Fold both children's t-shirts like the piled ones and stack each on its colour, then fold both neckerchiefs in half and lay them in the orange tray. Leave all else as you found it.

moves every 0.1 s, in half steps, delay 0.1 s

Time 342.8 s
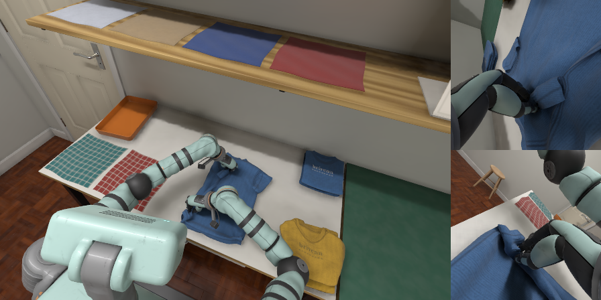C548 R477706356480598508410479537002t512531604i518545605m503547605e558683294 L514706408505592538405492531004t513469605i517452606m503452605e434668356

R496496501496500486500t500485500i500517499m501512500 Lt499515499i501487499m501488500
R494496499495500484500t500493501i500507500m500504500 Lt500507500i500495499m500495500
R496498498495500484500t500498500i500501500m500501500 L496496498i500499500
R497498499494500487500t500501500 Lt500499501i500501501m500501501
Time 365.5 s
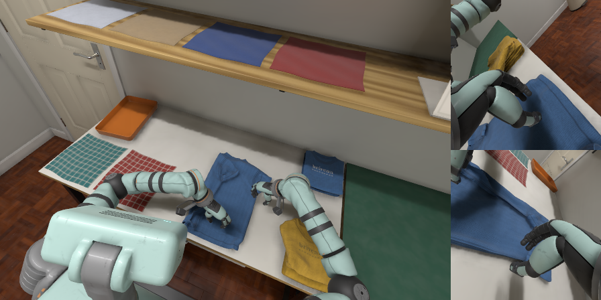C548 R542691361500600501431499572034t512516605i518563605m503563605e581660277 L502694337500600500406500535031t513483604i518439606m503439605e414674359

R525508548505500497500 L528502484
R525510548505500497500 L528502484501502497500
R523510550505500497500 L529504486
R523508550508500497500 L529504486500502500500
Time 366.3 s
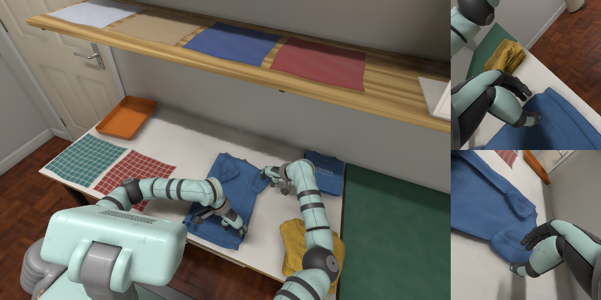C548 R554696385502600507431496572034t512516605i518563605m503563605e569662294 L516697331499600500408499538031t513483604i518439606m503439605e428675355

hold
hold
hold
R499498498
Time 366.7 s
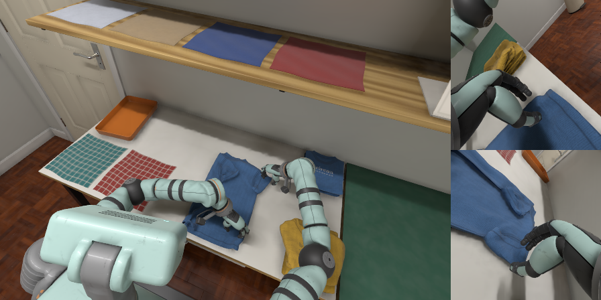C548 R555696386503600508431496573034t512516605i518563605m503563605e568662295 L517697330499600500408500538032t513483604i518439606m503439605e429675355

R498502501 L499502498
R495512508502498499500 L504512495
R493520512502496499500 L507520493
R493524514 L509524492
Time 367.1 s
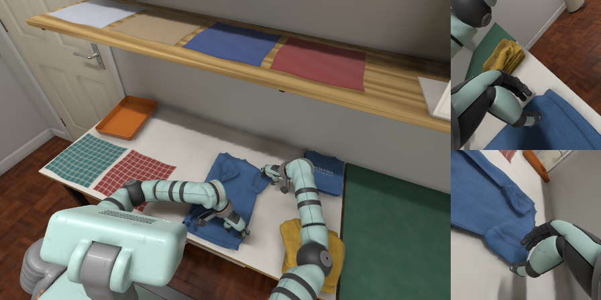C548 R555698388503600508430496572034t512516605i518563605m503563605e567662296 L518699330499600500408499538032t513483604i518439606m503439605e429676354

R492524517499498498500 L507524493
R494524516499496498500 L507524493
R493520512 L507522493
R495516503 L502516496
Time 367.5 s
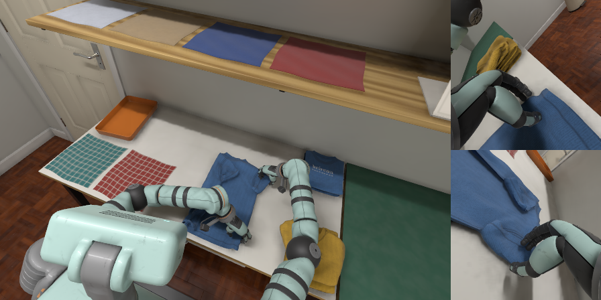C548 R554705392503600508429497570034t512516605i518563605m503563605e561663301 L520705329499600500408499538032t513483604i518439606m503439605e430680352

R498512497 L499512498
R498508497 L498510497
R498506497 L499506498
L497502499
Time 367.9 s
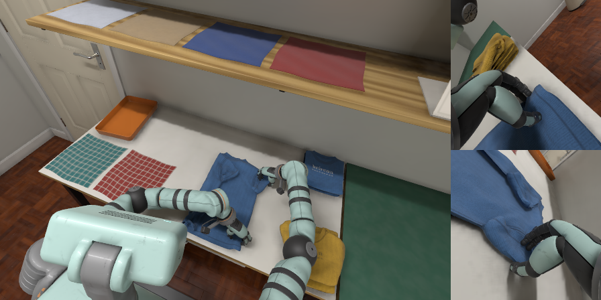C548 R554708392503600508429497570034t512516605i518563605m503563605e559664302 L521708328499600500408500538031t513483604i518439606m503439605e430682351

Ri500499500
hold
Rm500499501 Lt500500501m500499501
R496500498t500504500i500496500m500496500 Lt500496501i500505500m500504501
R494500499t500505500m500495500 L496502501t500495500i500506500m500504500
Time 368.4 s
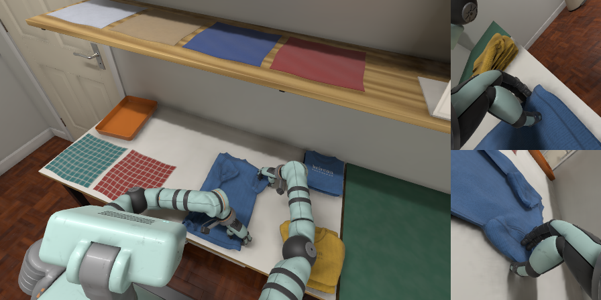C548 R553708392503600508429497570032t513517605i518562605m503562605e559665302 L520708328500600500408500538030t513483605i518440606m503440605e430682351

R496500501t500505500i500496500m500495500 L494502502t500494500i500506500m500505500
R496500501t500504500i500496500m500495500 L494502502t500494500i500506500m500505500
R496500501t500504500m500495500 L494502502t500494500i500506500
R496500501t500504500i500497500m500495500 L494502502t500494499i500506499m500505500
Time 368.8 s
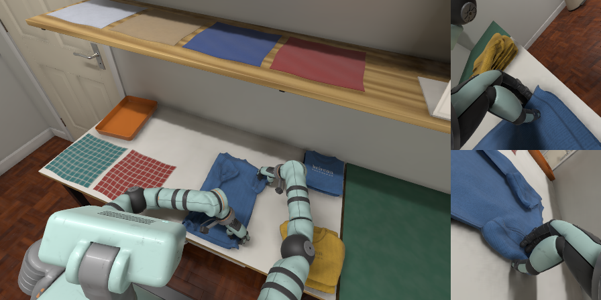C548 R553708393503600508429497570023t513522605i517557605m503556605e558665303 L520708329500600500408500538019t513478605i518447606m503446605e430682351

R496500501t500504500i500497501m500495500 L494502502t500494499i500506499m500505500
R496500501t500505500i500497501m500495500 L494502502t500494500i500506500m500505500
R496500501t500505500i500496500m500495500 L494502502m500504500
R496500501t500505500i500495500m500495500 L494502502t500495500i500505500m500504500
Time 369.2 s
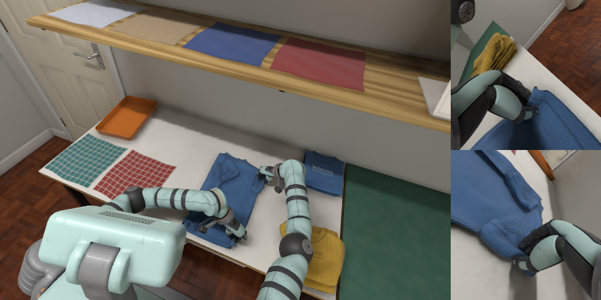C548 R552708394503600508429497570013t513527605i517553605m503551605e557664304 L518708329500600500408500538007t512472605i518453606m503451605e429682351

R496500501t499505500i500495500m500495500 L494502502t500494500i500507499m500504500
R496500501t499505500i500495500m500495500 L494502502t500494499i500507498m500504500
R496502501t500506500i500494500m500494500 L494502502t500493499i499506498m500505500
Rt500508499i500494500m500494499 Lt500498499i499503499m500505500
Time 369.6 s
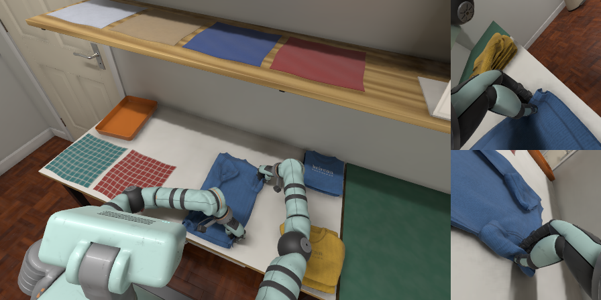C548 R551708395503600508429497570005t513530606i517548606m503546606e555664305 L518708329500600500408500538002t513470605i519455606m503455605e428682352

Rt500504499i500494499m500493499 Lm500506500
Ri500492498m500495499 Lt501485495i498511496m500504498
Rt500512497i500494498m501496498 L498504501500500500500t503470487i497520491m501508495
Rt502529489i499485493m501492495 Lt506459475i497528483m501511491
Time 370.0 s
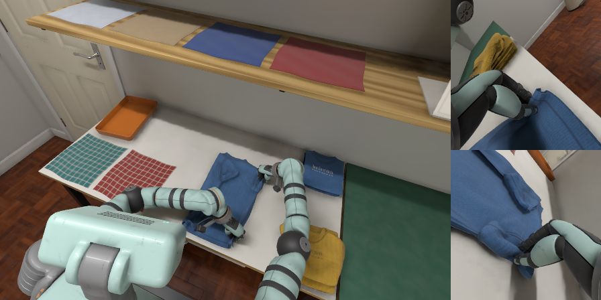C548 R551708395503600508429497570003t513528606i518544606m503542607e555663305 L517708330500600500408500538000t512470605i518456606m503458605e427682352

Rt505541478i497477487m501487492 Lt506459474i497529483m501513492
Rt506545472i498473484m502485490 L499502498t506459474
hold
Rt506544472
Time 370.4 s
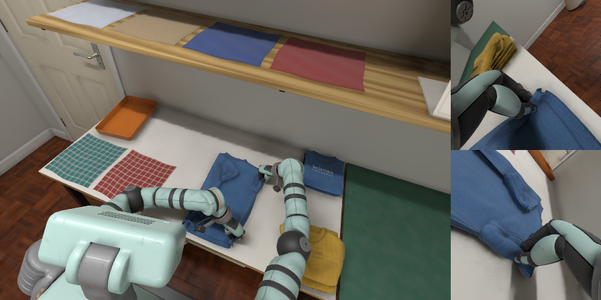C548 R551708395504600508429497570000t513531606i518543606m503542606e555663305 L517708330500600500408500538000t512468605i518455606m504457605e427682352

hold
R499500496m502487492
R495492496502498499500 L499498498499500498500e499510496
R492484498505496497500 L497492499498500497500
R490476499506496498500 L497488499499500496500
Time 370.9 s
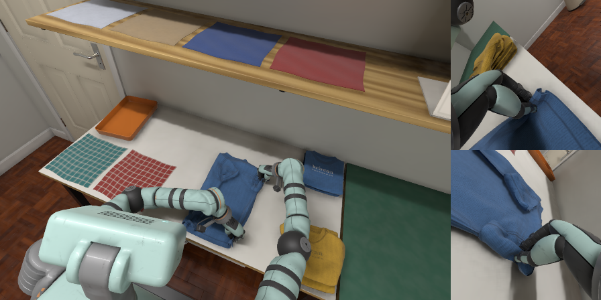C548 R551707395504600509428497569000t513532606i518544606m503541605e556664305 L517708330500600500408500538000t512468605i518455606m504457605e427683352

R487470499506496498500 L497484499499500496500
R484472498507494496500 L493484500497500495500
R479476501508492495500 L490488499497500492500
R477478505508492495500 L489490502496500491500
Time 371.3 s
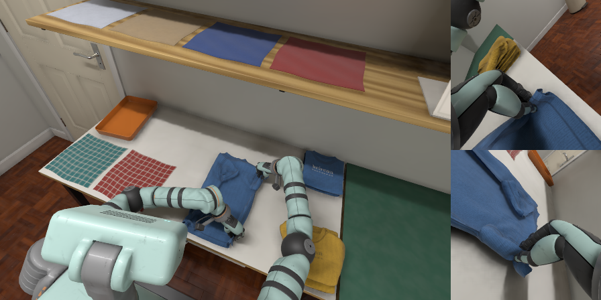C548 R549703396506599514425495566000t513532606i518544606m503541605e558663304 L517706330504600498408504538000t512468605i518455606m504457605e426683352

R477478505507492496500 L491490504496500491500
R477482505507490496500 L489490502497500492500
R476488504507490496500 L488492503496500493500
R476492504505492497500 L488492503496500493500
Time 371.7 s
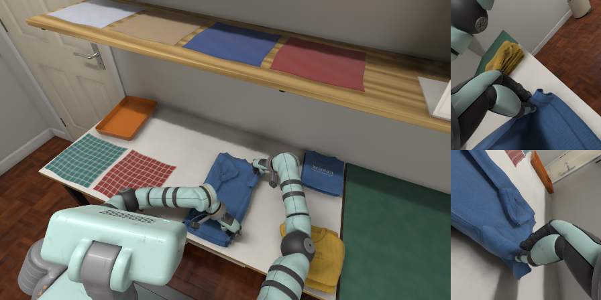C548 R544699398508598520421494561000t513532605i518544606m503541605e557662304 L515704331510599496408511538000t512468605i518455606m504457605e422686352

R474492505505492497500 L487494502497500492500
R474492505504492495500 L488494503498500494500
R476492506504492495500 L488494503498500494500
R476494506504492495500 L488496503497500492500
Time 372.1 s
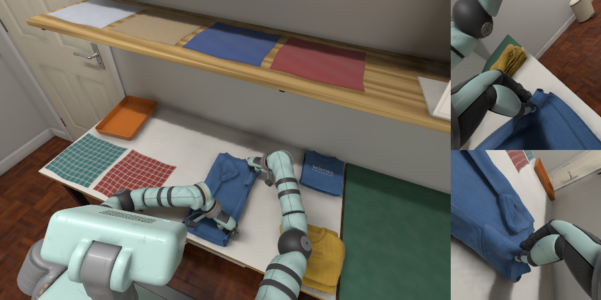C548 R539697400510597524417495555000t513532605i518544606m503541605e555662306 L513703332515599494409517538000t513468605i518455606m504457605e418688351

R474500505505494492500 L488498503497500495500
R474502505503494491500 L487500502497500495500
R477504505501494490500 L487500502498500494500
R477502505501494490500 L488500503498500494500
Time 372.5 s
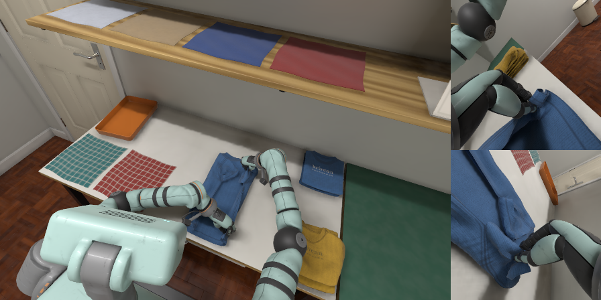C548 R534698402514595527414498551000t513532605i518544606m503541605e552662308 L510703332520598491410522537000t513468605i518455606m504457606e413690350

R477502505502496489500 L489500505497500495500
R477504505501496490500 L489502502497500495500
R476508504501496490500 L488504500498500494500
R478510503500498488500 L489502502498500494500
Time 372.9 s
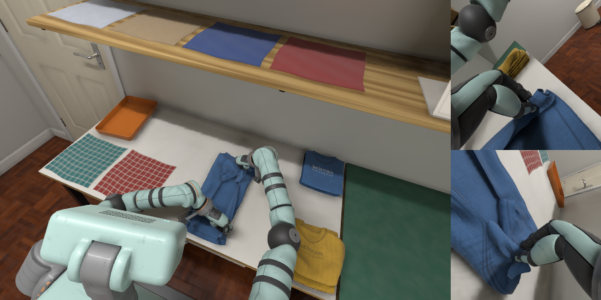C548 R529699404520594528412505547000t513532605i518544606m503541605e548661310 L508704334524596489411526537000t513468605i518455606m504457606e410692349

R479508504500498488500 L489502502498500494500
R487504502500498493500 L494500502
R494500499501498497500 L497500499499500498500
hold
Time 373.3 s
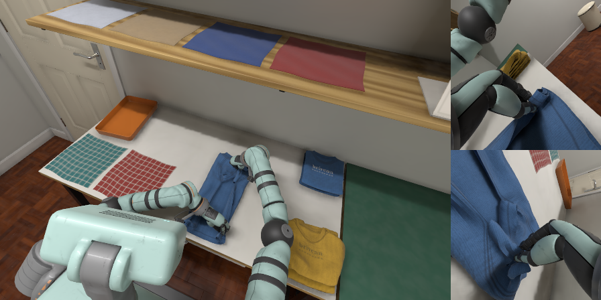C548 R525702405527592528412512546000t513532605i518544606m503540605e544661312 L506704334528595489412531537000t513468605i518455606m504457606e406695347

R501496494
hold
hold
R492498498 L499498498501500502500
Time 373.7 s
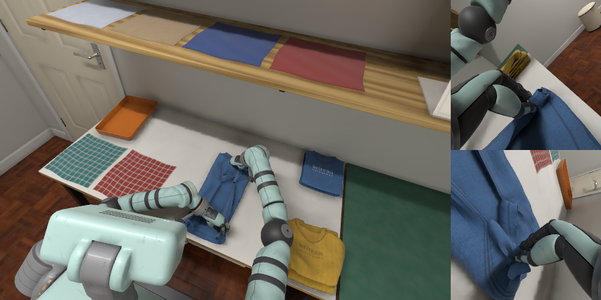C548 R525702405527592529412512545000t513532605i518544606m503540605e544661312 L506705334528595488412531536000t513468605i518455606m504457606e406695347

R485498503
R483498504 L499498498501500502500
R484498501 L497498499502500503500
R484498501
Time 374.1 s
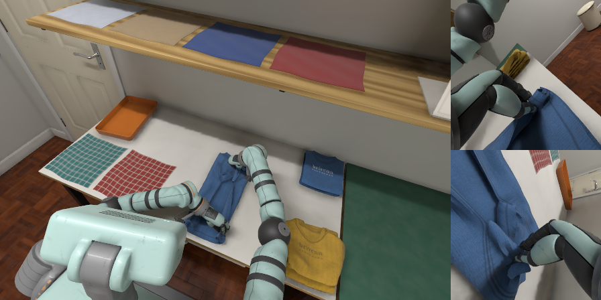C548 R523702406527592529412511546000t513532605i518544606m503540605e541660313 L506705334527596489412529537000t513468605i518455606m504457606e406694348

R485498503 L498500497499500503500
R485500503 L498500497501500504500
R484502501 L497500499502500503500
R486506500 L497502499502500503500
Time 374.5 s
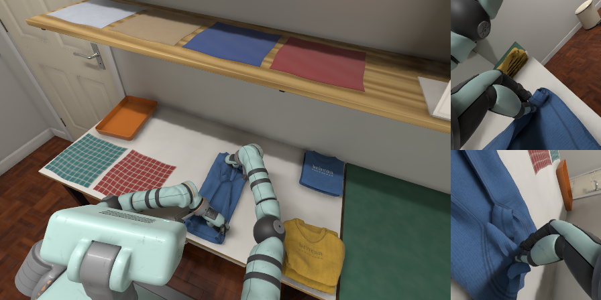C548 R519703408527592529412511546000t513532605i518544606m503540605e537660315 L505705335524596490411526537000t513468605i518455606m504457606e407693349

R488506500 L497502499502500503500
R493502497
hold
R499496496
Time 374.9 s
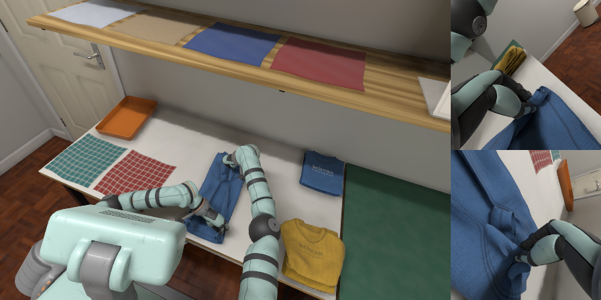C548 R517704409527592529412512546000t513532605i518544606m503540605e535660315 L505706335523597491410524537000t513468605i518455606m504457606e407693349

hold
hold
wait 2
R498496494 L501498497
R499496491
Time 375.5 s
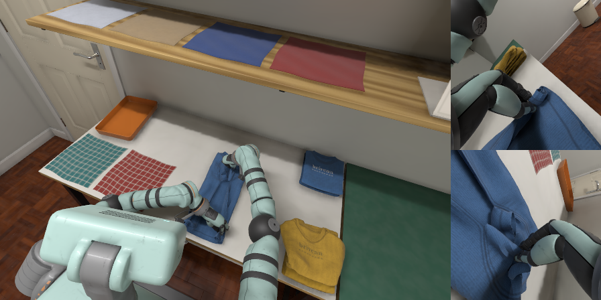C548 R517704409527592529412512546000t513532605i518544606m503540605e535660315 L505706335523597491410524537000t513468605i518455606m504457606e407693349

R500496493
L499496496
hold
L501498497
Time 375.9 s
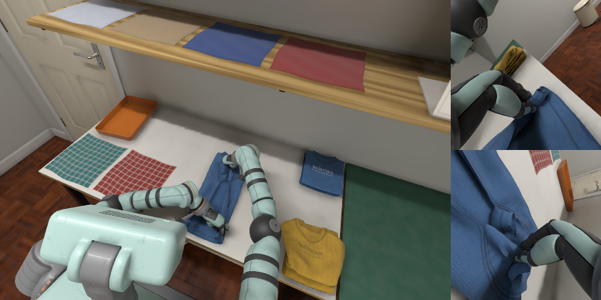C548 R517704408527592529412512545000t513532605i518544606m503540605e536660315 L505706335523597491410524537000t513468605i518455606m504457606e407693349

hold
L501498497501500502500t506462477i497528484m500513492
L501498497503500508500t503477488i499515493m500503496
L501498497505500511500t501501498i500495499m499490499
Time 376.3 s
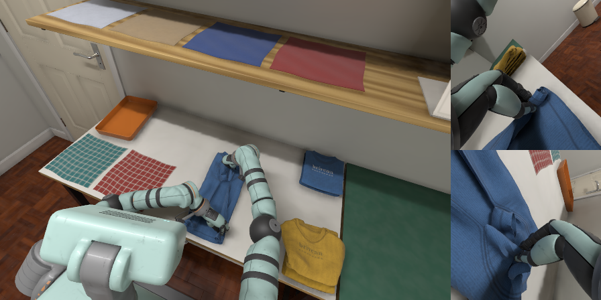C548 R517704408527592529412512546000t513532605i518544606m503540605e536660315 L505706335521597491410523537000t513468605i518455606m504457606e407693349

L503498498506500513500t501513500i501485500m499486500e520486509
L503498498506500513500t501516501i503485499m499484501
L502496496506500513500t500514501i502489499m500490501
L502496496506500513500t500505500i501497499m500496500
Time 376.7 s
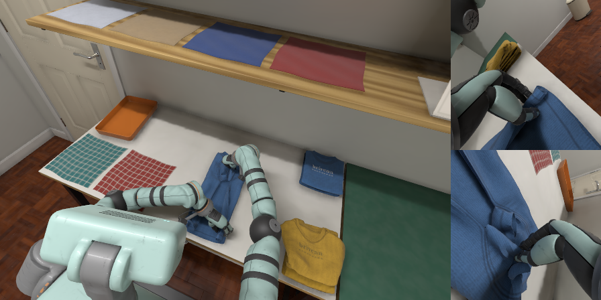C548 R517704408527592529412512546000t513532605i518544606m503540605e536660315 L506706335512599495408512538025t513479605i517441606m503441605e411689351

L502498496506500513500
L503498498505500511500t500499500m500501500
L503498498505500511500
L499496498505500511500
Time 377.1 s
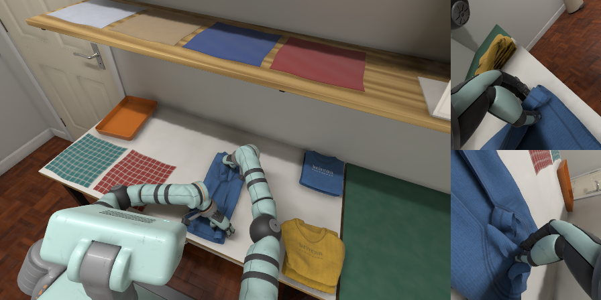C548 R517704408527592529412512546000t513532605i518544606m503540605e536660315 L506707334501600500408501538029t513481604i518440605m503440605e416683354

L489496502
L482498505
L480498506
L480498506
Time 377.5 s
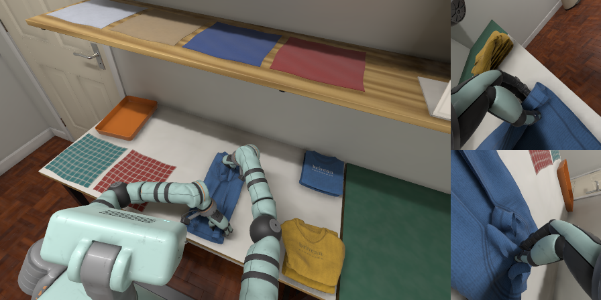C548 R517704408527592529412511546000t513532605i518544606m503540605e536660315 L503707336498600501408498538029t513481605i518440605m503440605e415682355

L480498506
L480498506
L480498506
L480498506
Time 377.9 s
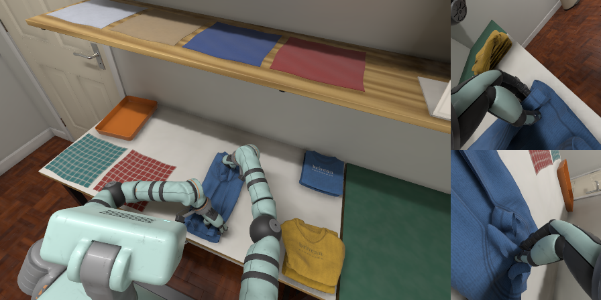C548 R517704408527592529412511546000t513532605i518544606m503540605e536660315 L499707337499600501408498538029t513481605i518440605m503440605e410682356

L480498506
L482494505
L488484503
L492476503
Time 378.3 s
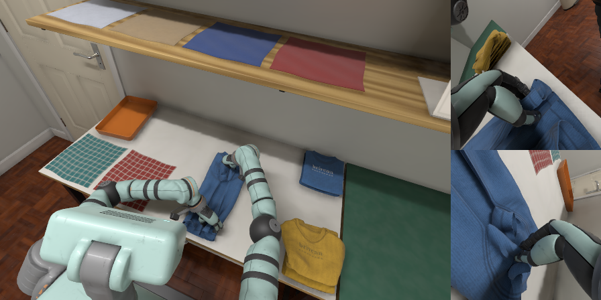C548 R517704408527592529412512546000t513532605i518544606m503540605e536660315 L495706339499600501408498538029t513481605i518440605m503440605e406681356

L494472502499500498500
L493474500e497496502
L493474500
L494478499
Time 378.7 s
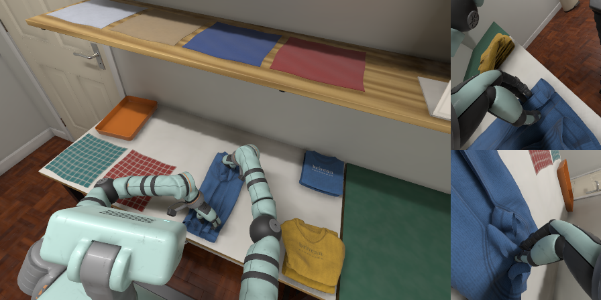C548 R517704408527592529412512546000t513532605i518544606m503540605e536660315 L493701340499600500408499538029t513481605i518440605m503440605e404679357

L497486499
hold
L499498498499500498500
hold
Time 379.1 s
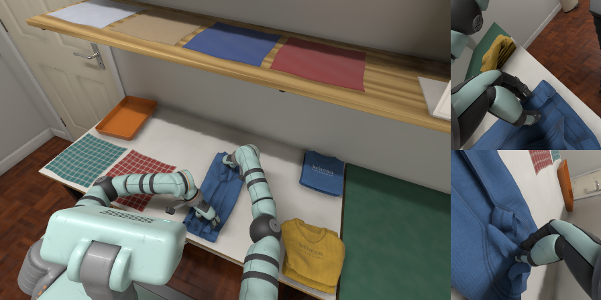C548 R517704408527592529412512546000t513532605i518544606m503540605e536660315 L493699340500600500408500538029t513481605i518440605m503440605e404677358

L501496497
hold
hold
hold
hold
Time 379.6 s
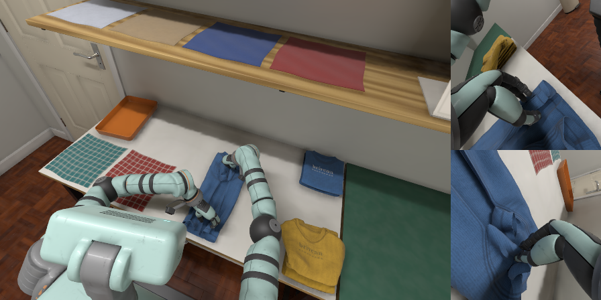C548 R517704408527592529412512546000t513532605i518544606m503540605e536660315 L493699340500600500408500538029t513481605i518440605m503440605e404678358

Rt505540475i497474485m501489493 Lt500505500i500496500m500495500
Rt502524488i498488493m501499497
Rt500498498i499507499m500513500
Rt500484499i501518500m500520500 L502496499
Rt500482500i503517500m500518501
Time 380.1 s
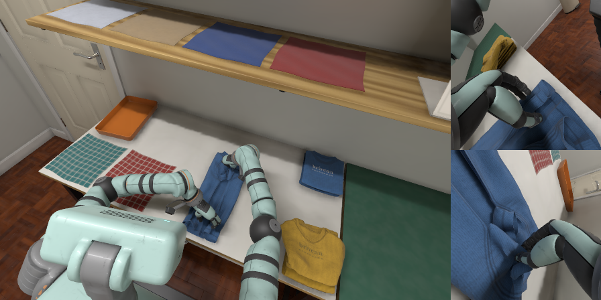C548 R517704408527592529412512546004t513532604i516549605m504548604e536660315 L493699340500600500408500538037t513486605i518436605m503435605e404678358

Rt500485500m500511501
Rt500494500i501503499m500503500
Rt500499500i500499500
Rt500501500
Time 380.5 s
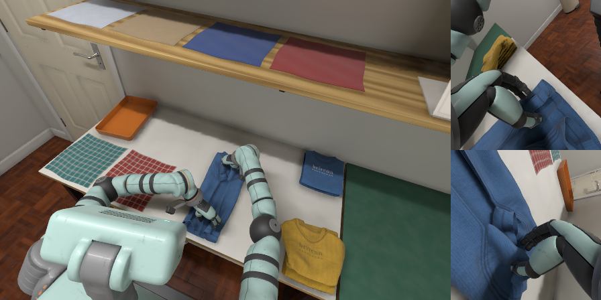C548 R517704408527592529412512545033t513516604i518562605m504562605e536660315 L493699340500600500408500538038t513486605i518436605m503435605e404677358

hold
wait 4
R499494496 L496496498500496500500
R498488494 L487490502500490500500
R500480493 L480486506500486500500
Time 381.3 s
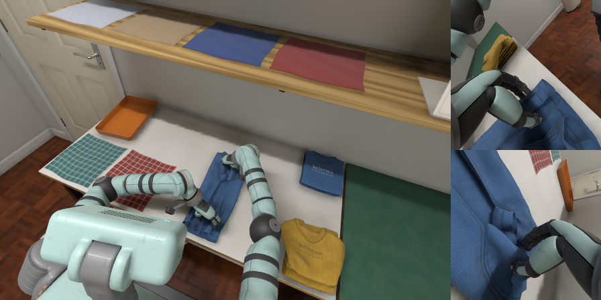C548 R517704409527592529412512545032t513517604i518561606m504562605e536660315 L492698340500600500407500536038t513486605i518436605m503435605e403677358

R501478494 L478486507500484500500
R498480494 L480486506500484500500
R498480494 L478484507501482502500
R501478494 L478484507501482502500
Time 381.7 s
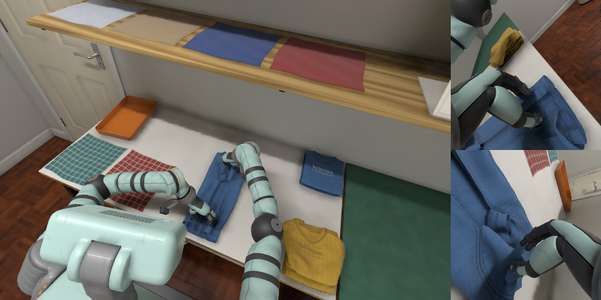C548 R517699408527592529412512546032t513517604i518561606m504562605e537659315 L487695342500600500403500522038t513486605i518436605m503435605e396674359

R501478494 L478486507500484500500
R502480489499502503500 L478488507500482500500
R507478478499508510500e536500486 L478492507500476500500
R514476467501514516500e556508476 L480496506500472500500
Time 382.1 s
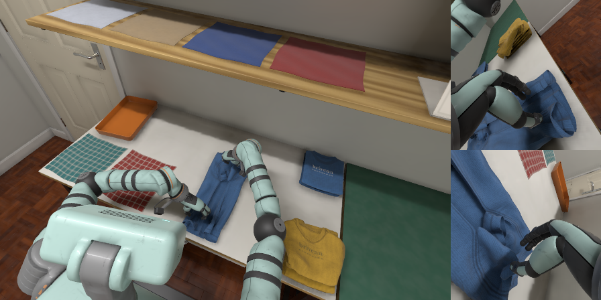C548 R517696407525593528412510547032t513517604i518561606m504562605e538658315 L483693344500600500400500510038t513486605i518436605m503435605e392672359

R516476463501514521500e555514471 L482496505500470500500
R516476463501514521500 L482496505501470502500
R514478462499514520500 L481498508501470502500
R511480469498512516500 L483498506500476500500
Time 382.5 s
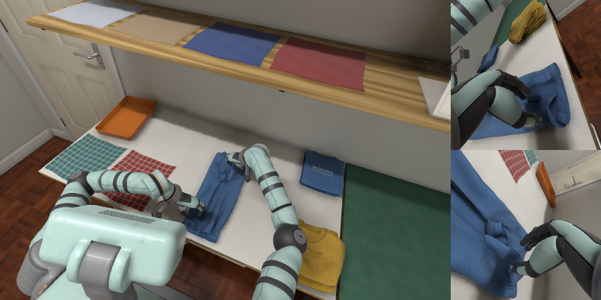C548 R521691399514596526418496558032t513517604i518561606m504562605e555660306 L478693346500600500401500484038t513486605i518436605m503435605e385669358

L491498501500488500500
R501496494499502503500 L497496499
hold
hold
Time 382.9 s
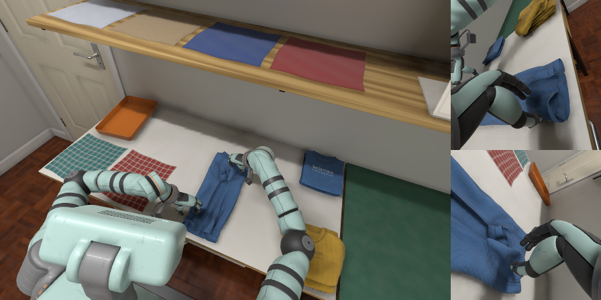C548 R521690397511596525421493560032t513517604i518561606m504562605e557661305 L476693347500600500402500478038t513486605i518436605m503435605e384669358

hold
hold
R500496500
hold
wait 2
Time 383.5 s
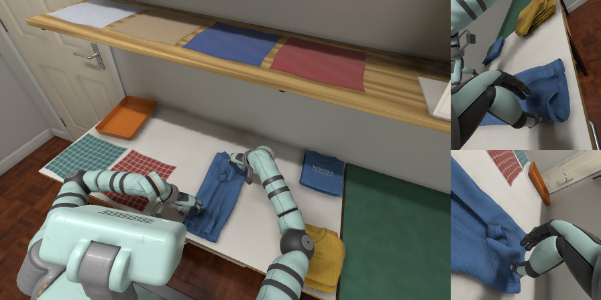C548 R522690397511596525420493560032t513517604i518561606m504562605e557661305 L476693347500600500402500478038t513486605i518436605m503435605e384669358

R496510493494492502500
R492524491486486504500
R490530492482486505500
R490528495483486504500
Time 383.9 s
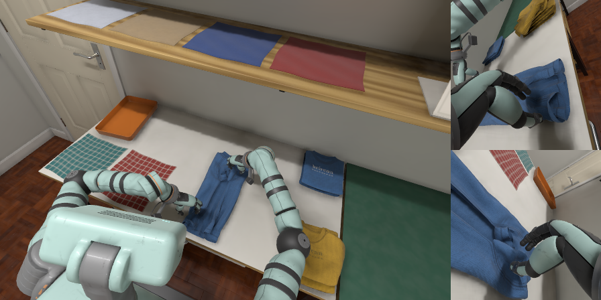C548 R520695396507598517416496554032t513517604i518561606m504562605e553661307 L476693347500600500402500478038t513486605i518436605m503435605e384669358

R488520496491490501500
R487512499
R488508500500500500500
R487508502
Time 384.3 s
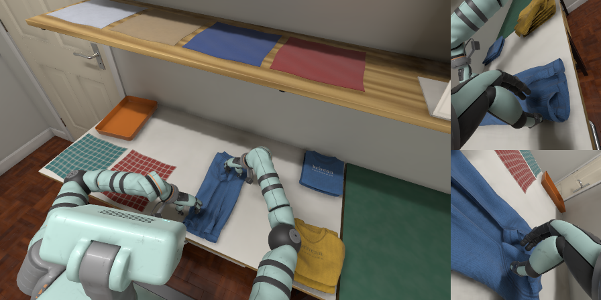C548 R518699396505599513414498550032t513517604i518561606m504562605e549662309 L476693347500600500402500479038t513486605i518436605m503435605e384669358

R487510502
R488510503
R489508502
R490504499
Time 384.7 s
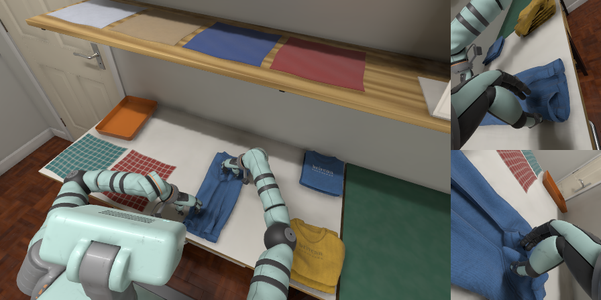C548 R515702398505599513414498550032t513517604i518561606m504562605e546663310 L476693347500600500402500478038t513486605i518436605m503435605e384669358

R490504499
R491506501
R491506501
R492504498
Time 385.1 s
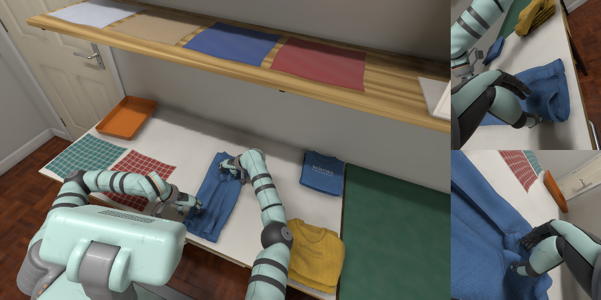C548 R513704398505599513414498550032t513517604i518561606m504562605e544664311 L476693347500600500402500478038t513486605i518436605m503435605e384669358

R492504498
R491504501
R491504501
R492504498
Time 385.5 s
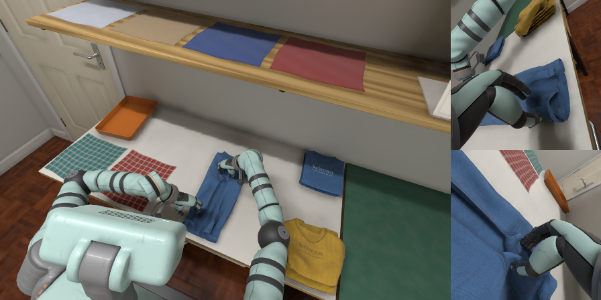C548 R511705399505599513414498550032t513517604i518561606m504562605e542664312 L476693347500600500402500478038t513486605i518436605m503435605e384669358

R493502497
R498498497
hold
hold
hold
